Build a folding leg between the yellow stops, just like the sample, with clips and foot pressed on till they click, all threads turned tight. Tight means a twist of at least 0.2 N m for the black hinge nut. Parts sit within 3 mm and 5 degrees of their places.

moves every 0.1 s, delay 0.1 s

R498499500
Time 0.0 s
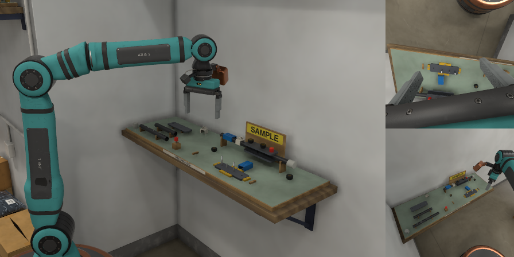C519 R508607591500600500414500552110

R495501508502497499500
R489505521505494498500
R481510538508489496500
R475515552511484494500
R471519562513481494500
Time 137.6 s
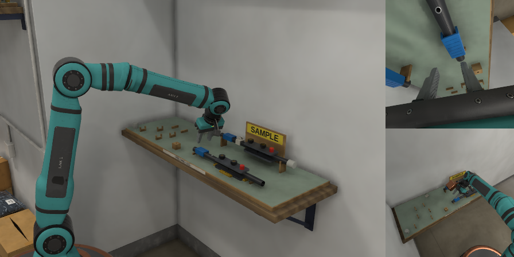C519 R512656657480587545410501457042

R498498548502526496500
R498499548503526496503
R498500548505526497500
R498501548506526497500
R498502548507525497500
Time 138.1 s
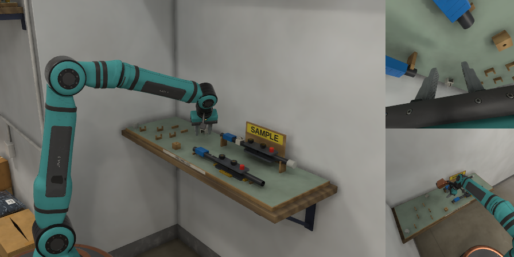C519 R512655675500586550401506490045

R498503548508525497500
R498505548509525498500
R498506548510525498500
R498507548511524498500
R497508548512523498500
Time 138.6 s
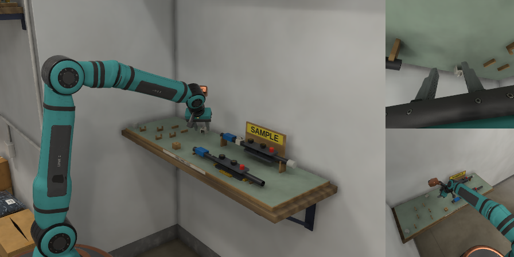C519 R512657696522580555404507528045

R497509548512523498500
R497510546513521499500
R498509540512518499500
R498508531510514499500
R498505519506509499500
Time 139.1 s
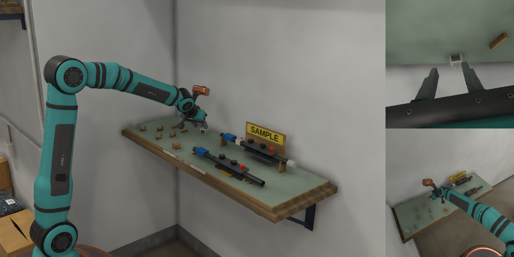C519 R511660712538572558415502553045

hold
R499499504
hold
hold
hold
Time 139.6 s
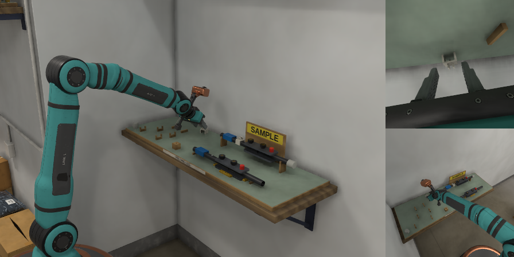C519 R511662717543569558420500559045

R503505505
R506510511
R509515514
R509515514
R508513512
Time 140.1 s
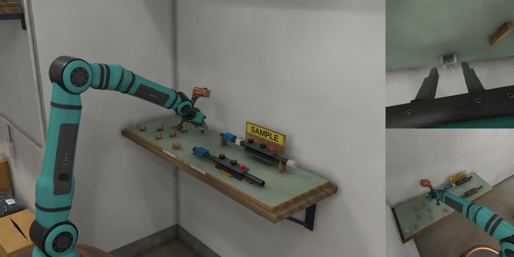C519 R513665720543569558420500559045

R506510511
R504507508
hold
hold
R499499500501499500460
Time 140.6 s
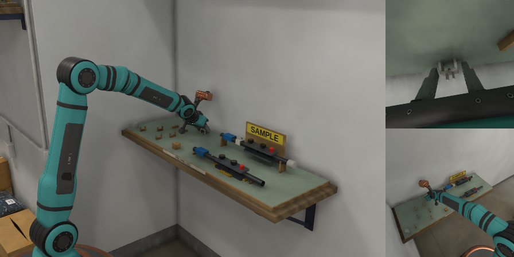C519 R516669724543569558420500559045

R499499500500499500460
R499499499500500500467
hold
hold
hold
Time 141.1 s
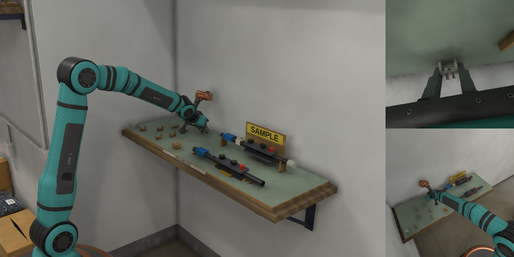C519 R515669724543569559419500559030

hold
R498485495500501501500
R497472489499504502500
R493464475498510506500
R489466461496516509500
R487475451495520511500
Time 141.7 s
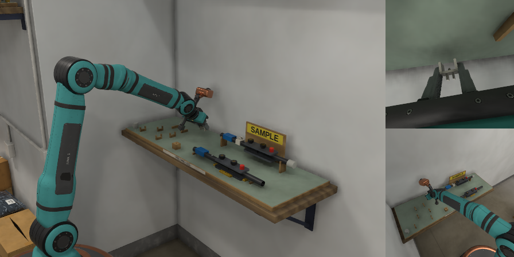C519 R515663721543570557422498562030

R487482447495523511500
R489488446494524511500
R491492447494525510500
R493493449494525509500
R495495451494526508500
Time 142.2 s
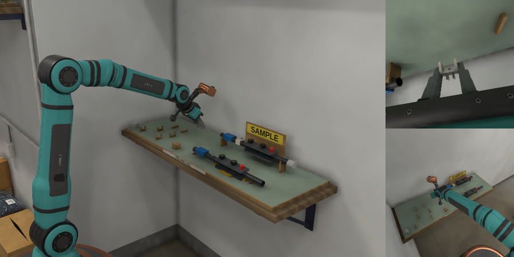C519 R510656700546580537446492584030

R496495452495526507500
R497496453494526506500
R499497454494526505500
R500498455494527504500
R501499456495527503500
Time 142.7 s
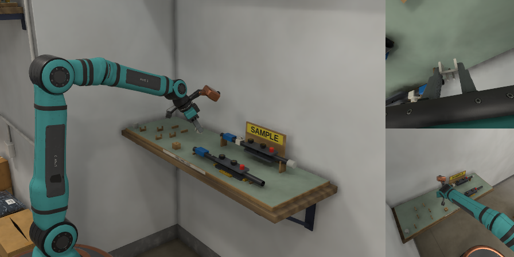C519 R509655683548586518475494597030

R501499457495527501500
R502499457494527500500
R503500458494527499500
R504501459494527498500
R505502460494527497500
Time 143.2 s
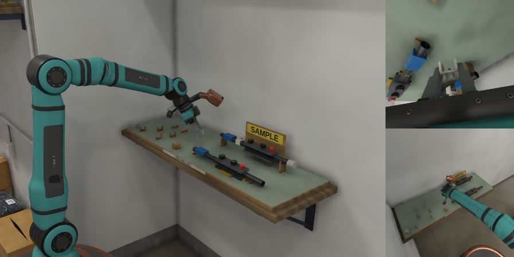C519 R510655665548587493514501599030

R506502461494526496500
R508503462494526495500
R509503463494526493500
R510504464494525492500
R511504465494525491500
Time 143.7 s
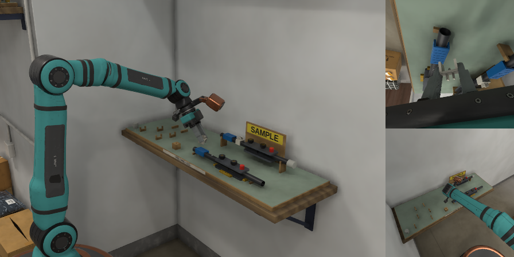C519 R513656651547583470548505588030

R513505466494524490500
R514506468494524489500
R515507470493523489500
R513506475494519490500
R511505480495515491500
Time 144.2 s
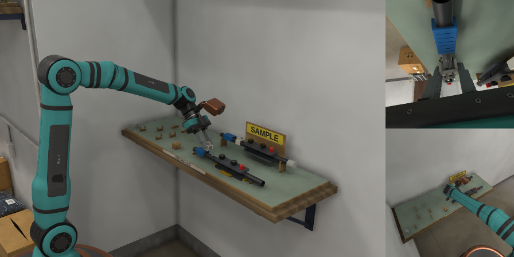C519 R518658638545574449574502568030

R507502488497509494500
hold
R500499498
hold
hold
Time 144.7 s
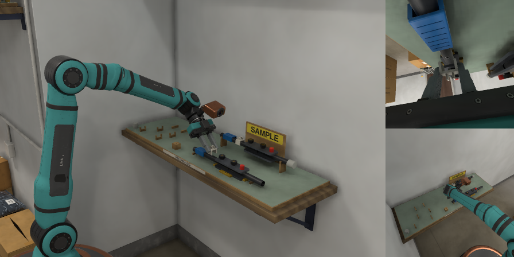C519 R521659634544569442580499560030

R499503500
R499506500
R499509500
R499510500
R499511500
R499511500
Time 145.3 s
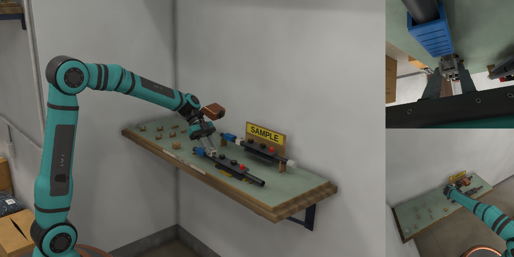C519 R521662634543569442580500560030

R499511499
R499510499
R499510499
R499509500
R499510500
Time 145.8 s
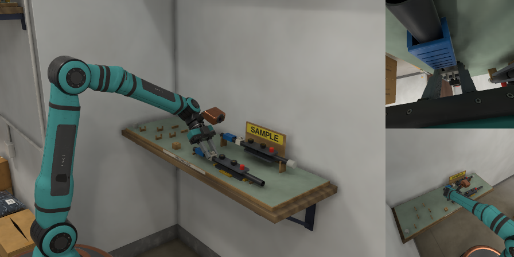C519 R521666634544568442580499560030

R499509500
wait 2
R499504499
R499500499
R499497499
R499496499
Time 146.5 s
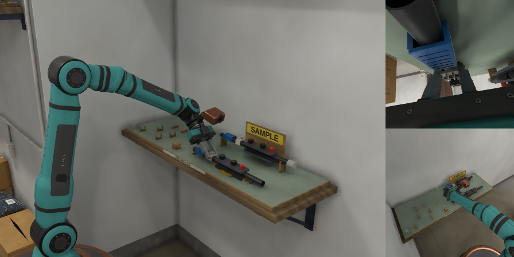C519 R521666634544568442580500560030

R499495500
hold
hold
hold
hold
hold
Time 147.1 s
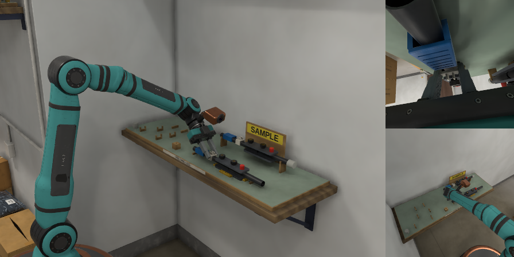C519 R521666634543569442580500560030

R499499500
R499501500
hold
R499501500500500500512
hold
hold
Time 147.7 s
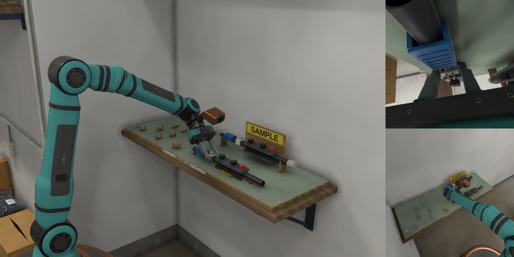C519 R521666634543569442580500560042

hold
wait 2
R494487506
R487477513500499500500
R476470525502494503500
R467471534504489505500
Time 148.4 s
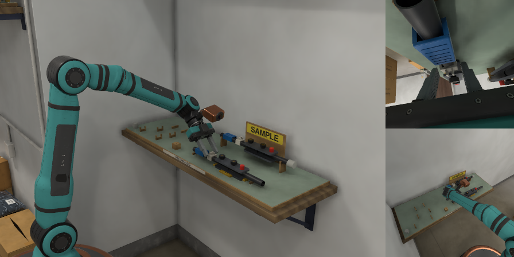C519 R518661637544569443579500561042

R459477542505484508500
R455482546506480508500
R453488547506478508500
R452492547507476508500
R452494547507476507500
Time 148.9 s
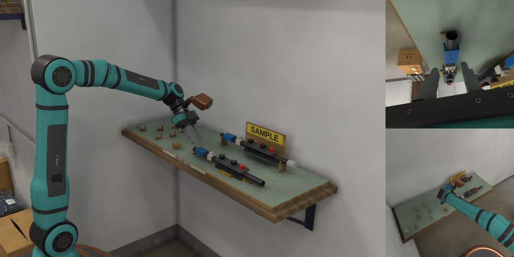C519 R502655654549577459562503579042

R452496547507475506500
R452497548506475505500
R452498548506474504500
R452499548506474502500
R452500548506474501500
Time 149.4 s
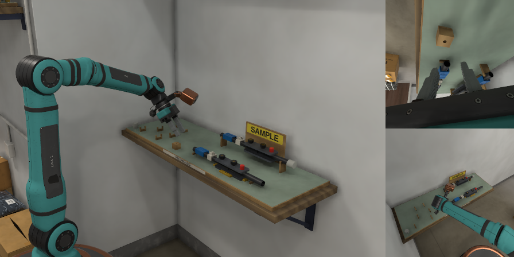C519 R484654673553583483532499595042

R452500547506474500500
R452501547505474499500
R452501547505474498500
R452502548505475496500
R452503548505475495500
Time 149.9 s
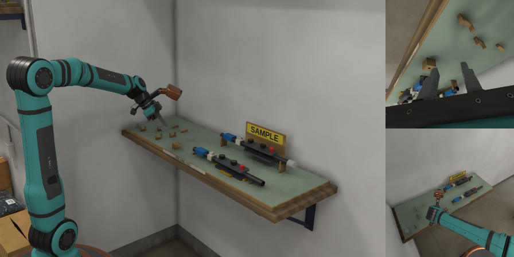C519 R468654690557582504502494600042

R451503547505475494500
R452503547505475493500
R452504547505475491500
R452505548504476490500
R452506548504476489500
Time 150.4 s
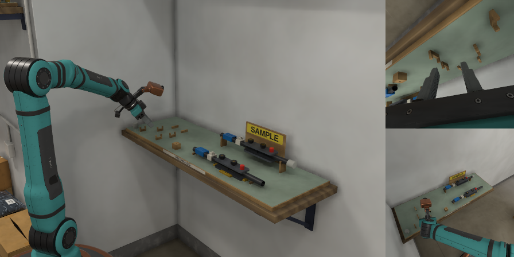C519 R450655708559576527469490595042

R452507547504477488500
R452508547504477487500
R453508546504478486500
R454509545504480486500
R461508538503483488500
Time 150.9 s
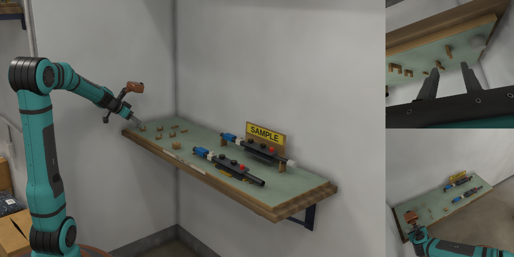C519 R430659728560562550439496579042

R468507531503487490500
R480504519502491494500
hold
hold
R499499500
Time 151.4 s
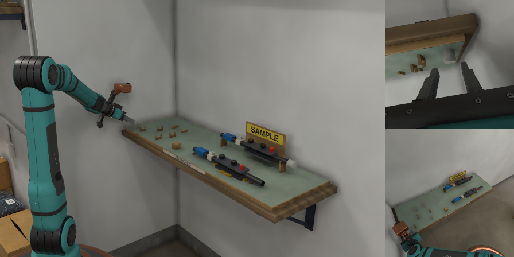C519 R422661736559556558430500571042

hold
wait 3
R502499498
hold
hold
hold
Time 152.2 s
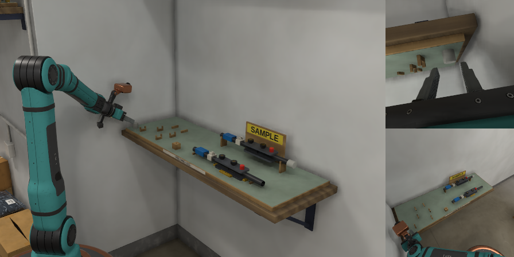C519 R422661736559556559430500571042

hold
R505504504
R510508509
R513511513
R513511513
R511510511
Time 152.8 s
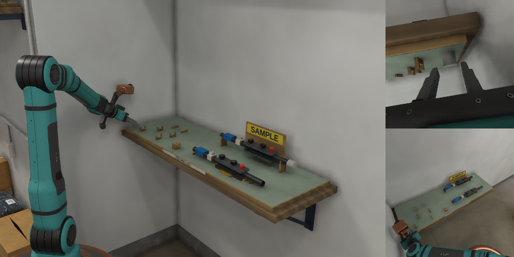C519 R425664740559556558430500571042

R511508509
R508505506
hold
hold
R500499500500500499460
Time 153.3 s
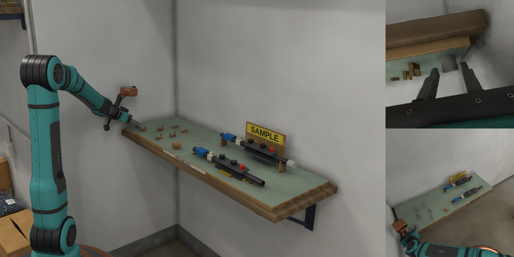C519 R428667742559556558430500571042

R500499500500500500460
R500499499500500500472
R500499499
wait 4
R502485495501500501500
R506472488502501503500
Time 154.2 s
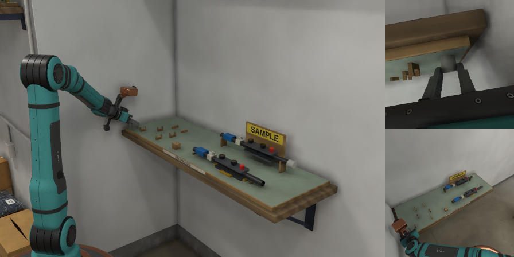C519 R428666743559556558430500571028

R514465472503503507500
R522469456504505512500
R530478442505506516500
R534485435506507518500
R537490433506508519500
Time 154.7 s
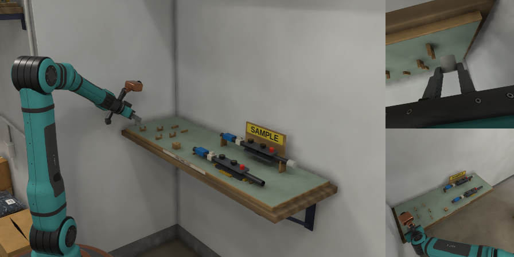C519 R435657729554560558434488574028

R537492434506508519500
R538493435505509519500
R539494436505509519500
R540495435505510519500
R541495435505510519500
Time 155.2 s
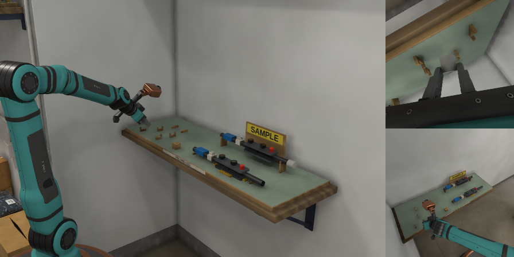C519 R450654704544569558448466579028

R542496435504510519500
R543496435504510520500
R545497436503510520500
R546497436503510520500
R547498437502510520500
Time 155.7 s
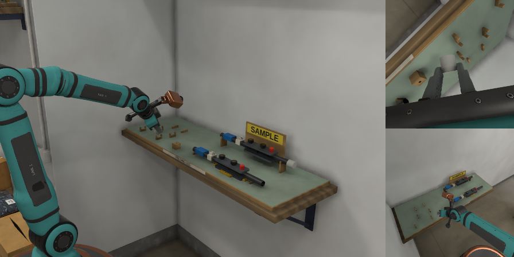C519 R467653679532575557471450582028

R547498437501511520500
R548499438501511520500
R548500438500511520500
R549500438500511520500
R549500438499512520500
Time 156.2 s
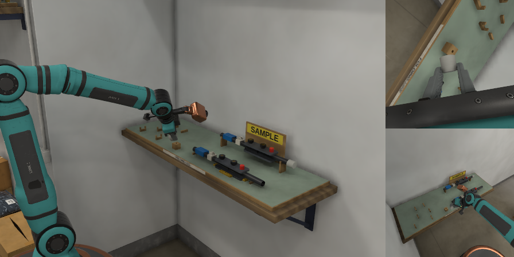C519 R485653655519581556496443582028

R549501438499512520500
R550501438498512519500
R550501439498512519500
R551501439498512520500
R551502440497512520500
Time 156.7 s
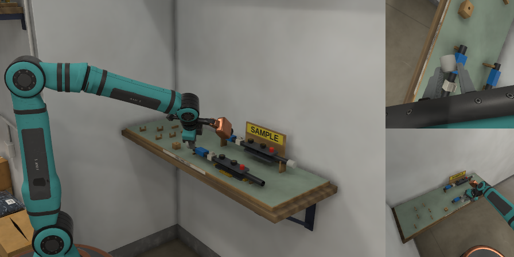C519 R503653634507584554521446581028

R552503441497512520500
R552503442496512520500
R553503442496512520500
R554504443495512519500
R555504444495511519500
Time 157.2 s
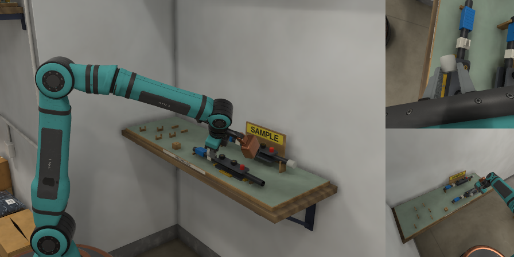C519 R525654609492585552549458576028

R556505446494511519500
R557506447494511519500
R558507448494512519500
R558507449494512518500
R556507452494511518500
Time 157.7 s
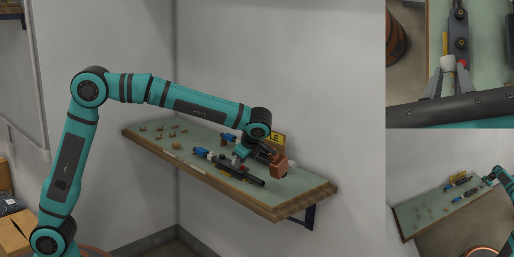C519 R545656590480585549567476570028

R553508455494510516500
R545513462494508514500
R535520470495507511500
R522526481
R511529490
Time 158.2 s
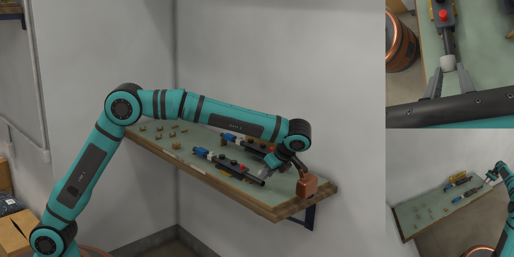C519 R566661573468583545579497561028

R504524496
hold
hold
hold
hold
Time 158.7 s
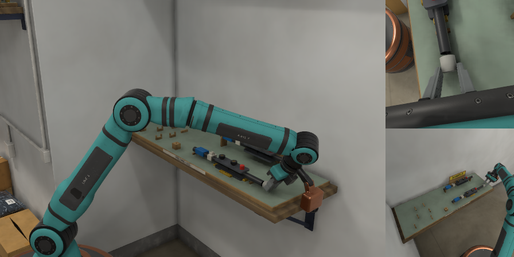C519 R568669571467583545580499560028

hold
hold
R498498500
hold
R497498500
hold
hold
R499498500
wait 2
R497499502500500501500
R495499504501500501500
